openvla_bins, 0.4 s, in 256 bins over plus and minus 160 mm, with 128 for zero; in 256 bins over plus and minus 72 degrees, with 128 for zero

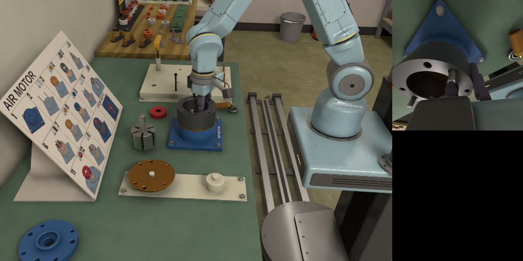R 18 -65 991, -2 82 58, 54 -48 69, 21. Base. Camera 574, 2 -81 -58

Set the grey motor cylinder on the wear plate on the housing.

128 131 130 129 128 127 127 128 128 128
